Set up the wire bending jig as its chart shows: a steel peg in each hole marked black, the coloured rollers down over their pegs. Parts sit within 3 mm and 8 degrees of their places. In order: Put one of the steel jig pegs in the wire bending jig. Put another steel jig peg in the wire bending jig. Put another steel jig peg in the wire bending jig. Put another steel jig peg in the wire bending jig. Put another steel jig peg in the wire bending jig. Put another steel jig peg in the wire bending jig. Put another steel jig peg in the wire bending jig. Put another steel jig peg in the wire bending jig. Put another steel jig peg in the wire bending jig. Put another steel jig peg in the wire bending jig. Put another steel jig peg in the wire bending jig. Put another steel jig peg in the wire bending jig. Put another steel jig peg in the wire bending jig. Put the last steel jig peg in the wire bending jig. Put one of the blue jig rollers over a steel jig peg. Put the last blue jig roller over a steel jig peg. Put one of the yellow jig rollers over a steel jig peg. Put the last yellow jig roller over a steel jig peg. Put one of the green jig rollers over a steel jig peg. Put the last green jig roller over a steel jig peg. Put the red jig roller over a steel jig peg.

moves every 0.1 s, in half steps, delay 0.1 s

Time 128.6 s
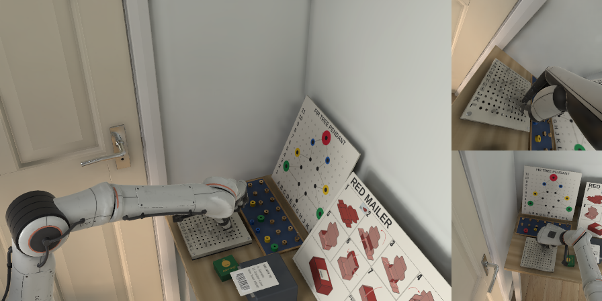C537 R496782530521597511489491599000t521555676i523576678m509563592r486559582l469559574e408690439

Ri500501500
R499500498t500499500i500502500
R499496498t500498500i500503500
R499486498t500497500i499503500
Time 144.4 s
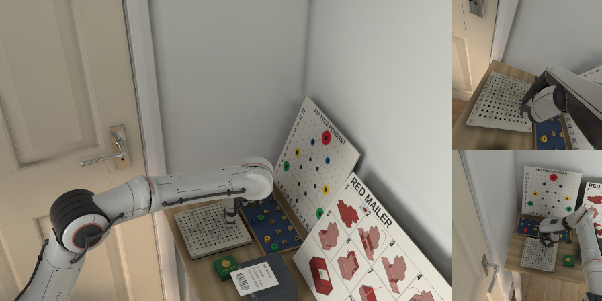C537 R497777530487599499492500600000t522549677i523578678m509562600r486558589l470557580e425697448

hold
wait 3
R498500501494500499500
R499502506482500498500
R498504508480500497500
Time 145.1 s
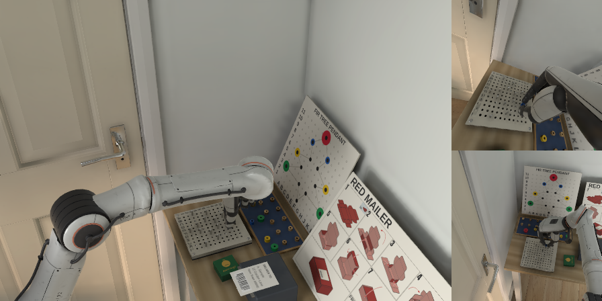C537 R497777530488599493492506599000t522549677i523578678m509562600r486558589l470557580e425698450

R499504504
R498504500498500500500
R499504498
R498504500500500500500
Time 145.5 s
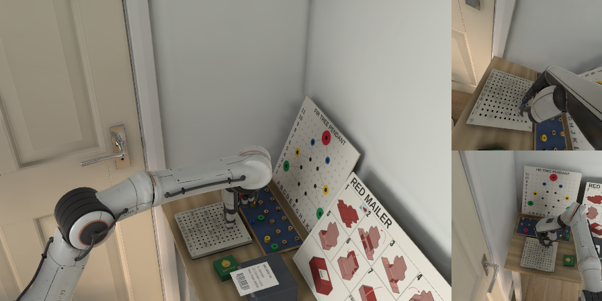C537 R497779531488599488492511599000t522549677i523578678m509562600r486558589l470557580e426699451

R500504500
R500506498
R499508498
R498508500
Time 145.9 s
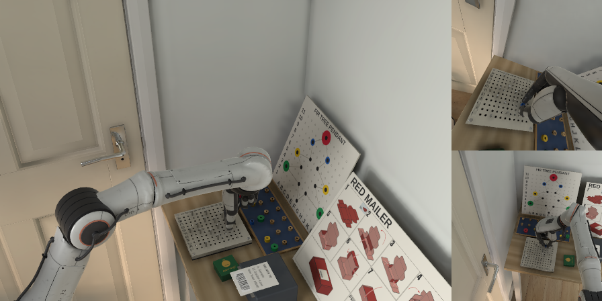C537 R497780531488599488492511599000t522549677i523578678m509562600r486558589l470557580e426699451

R498508500
R499508498
R499506498
R500504500
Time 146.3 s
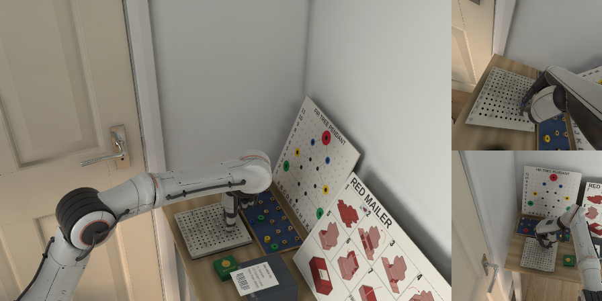C537 R497782531488599488492511599000t522549677i523578678m509562600r486558589l470557580e427699451

R500502500
hold
R499498498
hold
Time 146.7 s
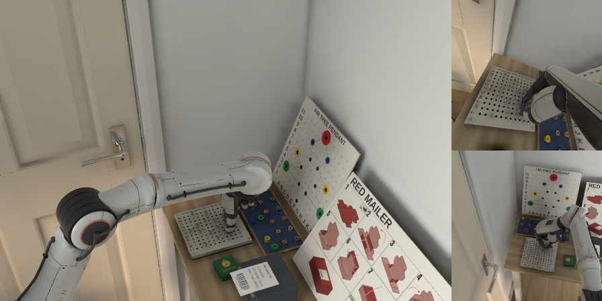C537 R497783531488599488492511599000t522549677i523578678m509562600r486558589l470557580e427699452

hold
hold
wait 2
R498500500t500502500i500498500
Rt500499500i500499500
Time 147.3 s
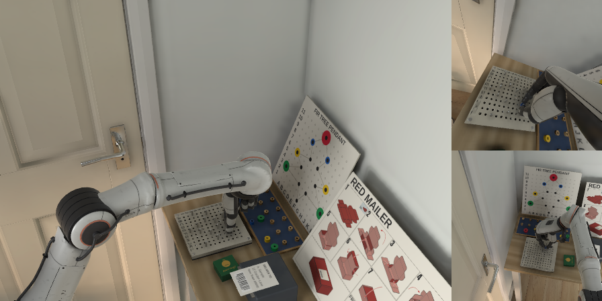C537 R497783531488599488492511599000t522549677i523578678m509562600r486558589l470557580e427699452

Ri500501500
Rt500499500i500503500
R499492498t500499500i499504500
R499482498t500498500
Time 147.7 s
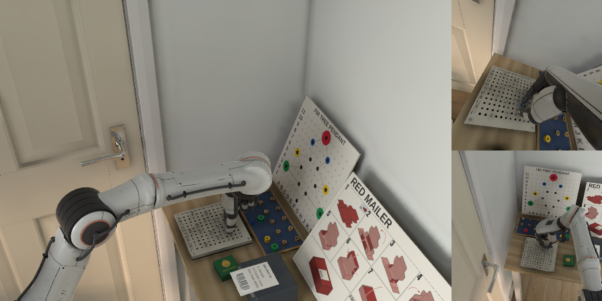C537 R497782531488599488492511599003t522547677i523580678m509562600r486558589l470557580e427699451

R499472498t500499500i499504500m500500501r500500501l500500501
R502468500t500500499i500504500m500500503r500500503l500499502
R516470504502496500500t500502499i500504500m500500503l500500502
R531476509506490501500m500500503r500500503l500500502
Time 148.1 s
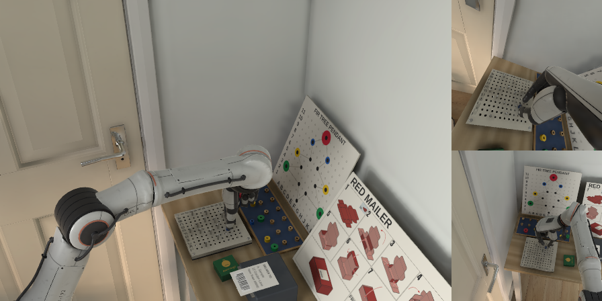C537 R498776531489599489490510599005t522546676i523583678m509562603r486558591l469556582e427699452

R552488517510484502500i499502500m500500502r500499502l501500502
R565498520512482503500r500499502
R564516518512482503500m500500501l501499501
R548526514510486502500
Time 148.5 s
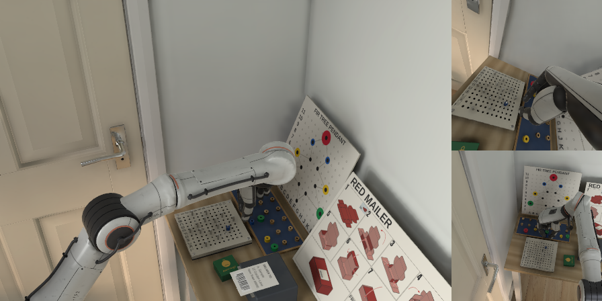C537 R511776536488599495478502597005t522547676i522585678m509562605r486557594l470556584e441710457

R525526508
R508518502502498500500
R500508500
hold
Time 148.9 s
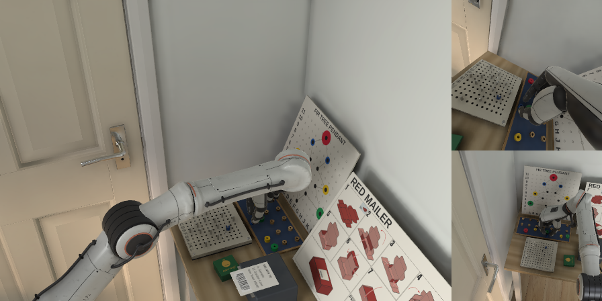C537 R514780537487599496474500597005t522547676i522585678m509562605r486557594l470555584e446715459

hold
hold
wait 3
R498508501
R495516503
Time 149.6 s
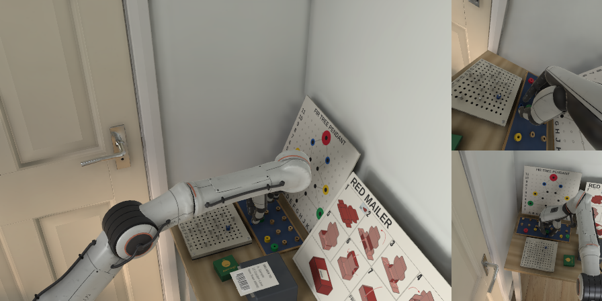C537 R514782537487599496474500597005t522547676i522585678m509562605r486557594l470555584e446715459

R496518501
R498514500
R498508500
R498504500
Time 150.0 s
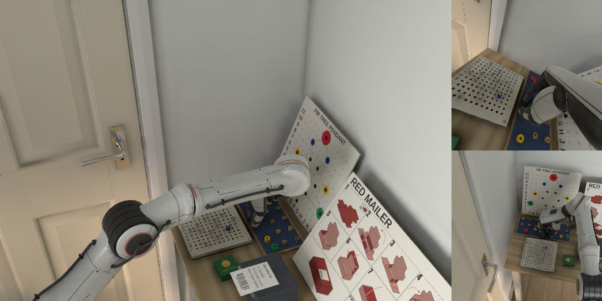C537 R514785538487599496474500597005t522547676i522585678m509562605r486557594l470555584e446715459

hold
hold
Rt499502500i500498500
Rt500504500i501496500
hold
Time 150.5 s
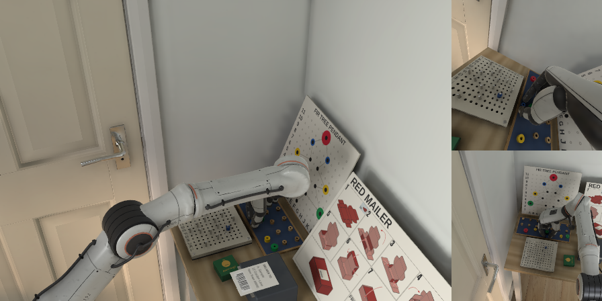C537 R514785538487599496474500597002t521549676i522583678m509562605r486557594l470555584e446715459

Rt500504500i500496500
Rt500504500i500496500
Rt500501499i500498499m500500499r500500499
Rm500500497r500501497l500501498
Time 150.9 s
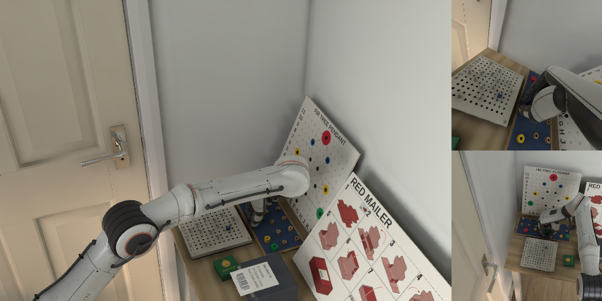C537 R514785538487599497474500597000t521551677i523581678m509562605r486557594l470555584e446715459

Rt500501499m500500496l500501497
Rt500502500i500499500m500500496r500501497
hold
hold
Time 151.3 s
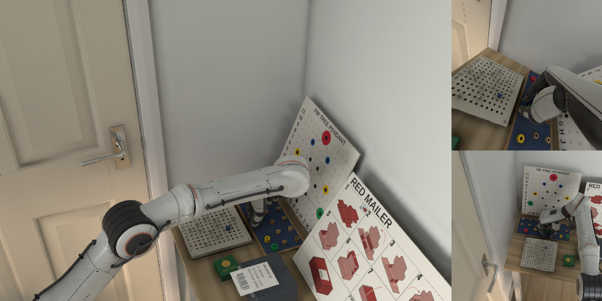C537 R514785538487599496474500597000t521551676i523581678m509562601r486558590l469556581e446715459

Rr500500499l501500499
Rt500501500i500499500l500500499
Rt500499500i500501500m500500501r500500501l500500501
Rt500498500r500500501l500500501
Rt500497500i500502500
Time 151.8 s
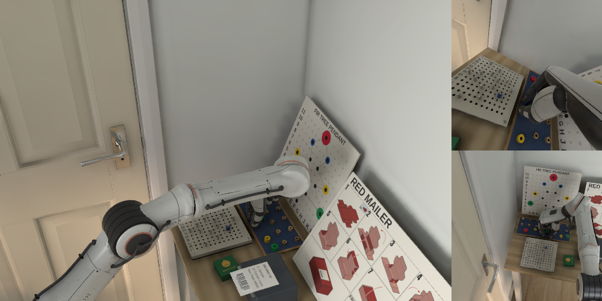C537 R514785538487599496474500597001t521550677i523581678m509562601r486558590l469556581e446715459

hold
Rm500500499
hold
hold
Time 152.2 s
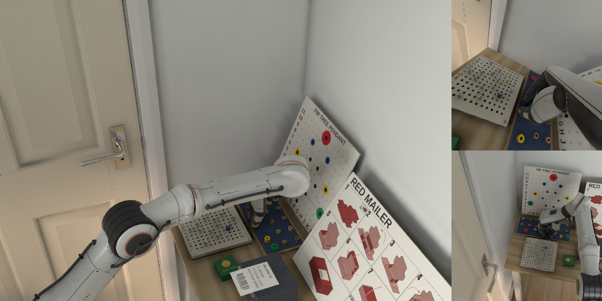C537 R514785538487599497474500597003t521548677i523583678m509563601r486558590l469556582e446715459

R500500498
R500502498t500503500i500497500m500499504r500499503l501499503
Rt500505500i500495500
Rr500500503
Rt500506500i501493500
Rt501503499i501496499r500500499l500500499
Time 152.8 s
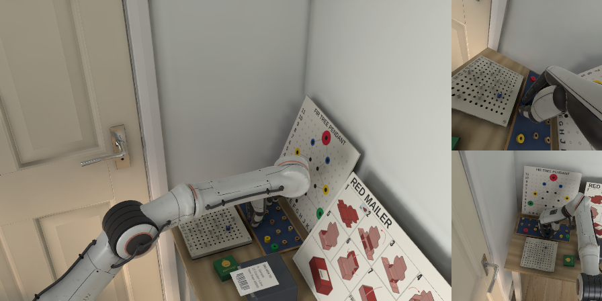C537 R514785538487599497474500597000t521551677i523580680m509562605r486557594l470555585e446715459

Rt500503499m500500498r500500497l500501498
Rm500500496r500501496l500501497
Rl501501497
hold
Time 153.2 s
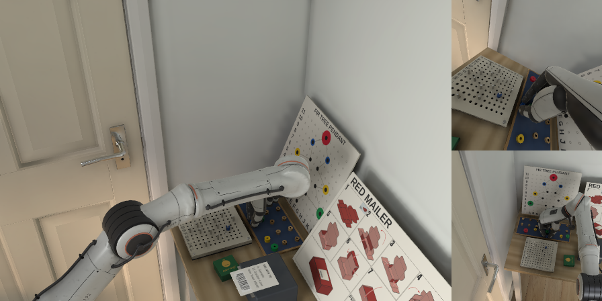C537 R514785538487599497474500597000t521551677i523581679m509562601r486558590l470557581e446715459

hold
R499492498
R496478499
R487462501m500500499r500500499
R472454504
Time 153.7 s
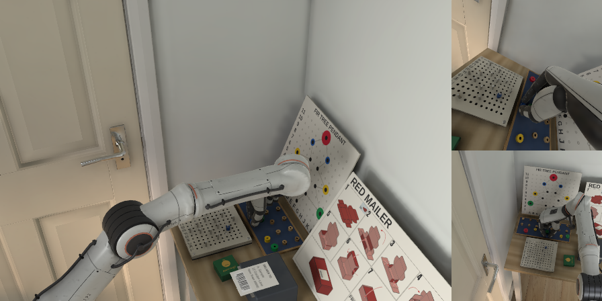C537 R513781538487599497474500597000t521551677i523580679m509562601r486558590l470557581e445714459

R444464511
R420480518
R420490518
R433496513
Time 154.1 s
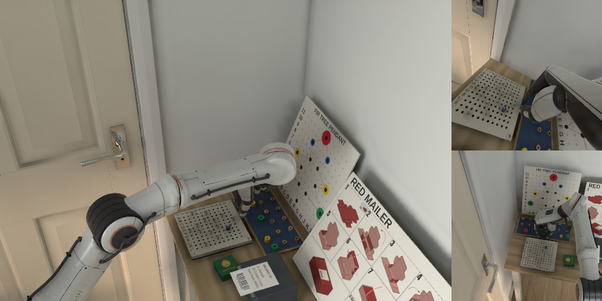C537 R501776541487599497474500597000t521551677i523580679m509562600r486558589l470557581e434705457

R457504508
R476506505
R490504500
hold
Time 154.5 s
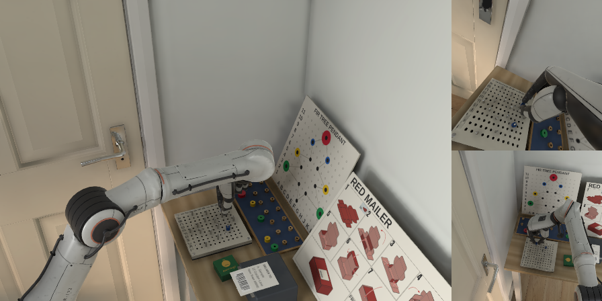C537 R492777542488599496474500597000t521551677i523580679m509562600r486558589l470557581e430702456

hold
hold
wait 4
R500502500
R500504500t501503499m500500499
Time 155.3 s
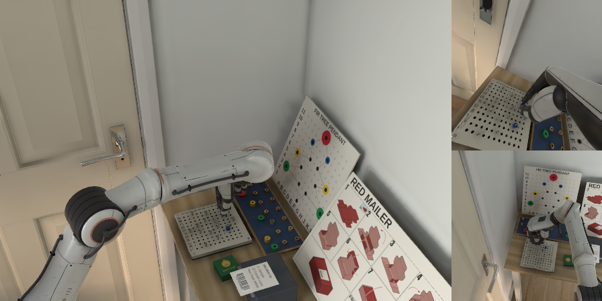C537 R492777542487599496474500597000t521551677i523580679m509562600r486558589l470557581e430702456

R499504498
R499504498
R499504498
R498506500
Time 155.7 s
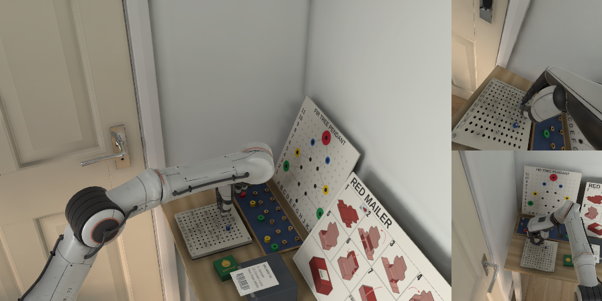C537 R492778542487599496474500597000t522551677i523580679m509562600r486558589l470557581e430702456

R498506500
R499508498
R500508498
R500508498
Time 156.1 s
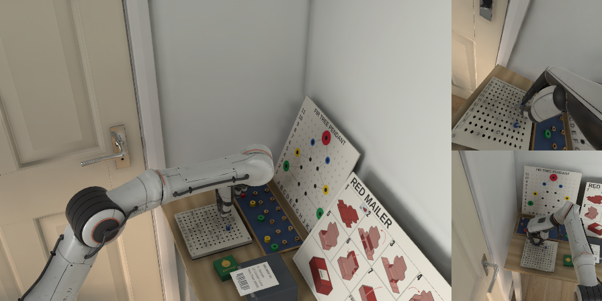C537 R492780542487599496474500597000t522551677i523580679m509562600r486558589l470557581e430702456

R498508500
R498506500
hold
hold
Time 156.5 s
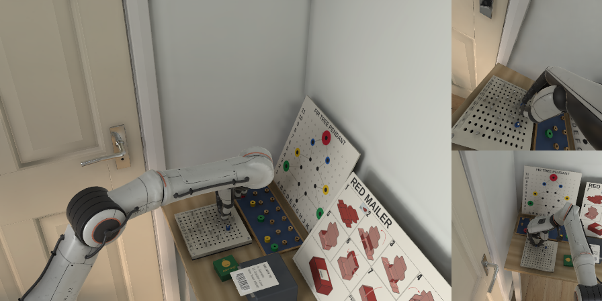C537 R492782542487599496474500597000t522551677i523580679m509562600r486558589l470557581e430703456

R499498498
hold
Rt501501499i500498499
R500500498t500501500i500499500
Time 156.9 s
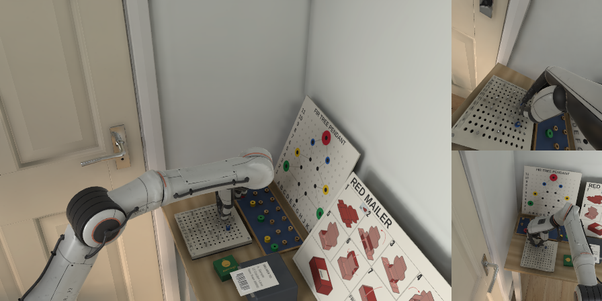C537 R492782542487599496474500597000t522550677i523580679m509562600r486558589l470557581e430703456

Rt500499500i500501500
Rt500499500i500502500
R498494500t500498500i500503500
R498486500t500497500i500504500
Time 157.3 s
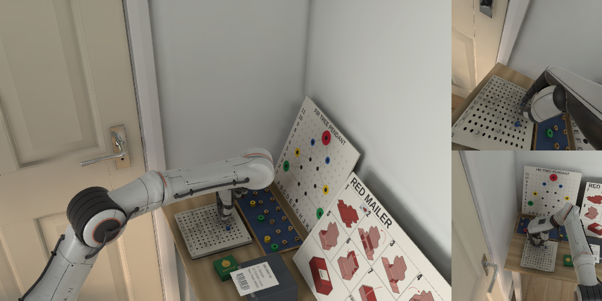C537 R493782542487599496474500597001t522549677i523581679m509562599r486558589l470557581e430703456

R498476500t500498500i499504500m500500501r500500501l500500501
R499470498t500501500m500500503r500500503l500499502
R506470501t500499500i499503500
R518472511500504500500m500500503r499500503l500500502
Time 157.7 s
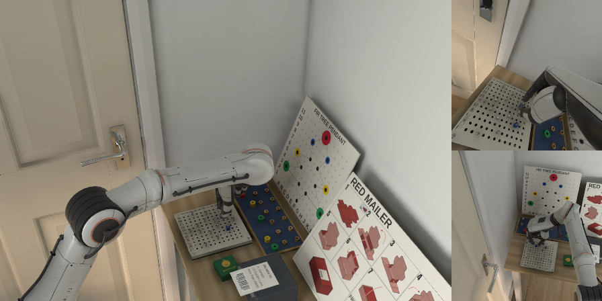C537 R493776543487599497474500597005t522548677i522586679m509562602r486558591l470556582e430702456

R536482521500508500500m500500503l500500502
R552490531500512500500
R565498536500514500500
R571502540502516499500
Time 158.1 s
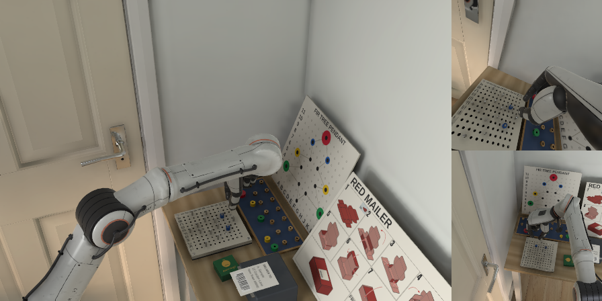C537 R504774549487599497482501598007t521546677i522587679m509562605r486558593l469556584e438710461

R565510538502516499500
R551520529500512498500
R531526518
R513522507503504497500
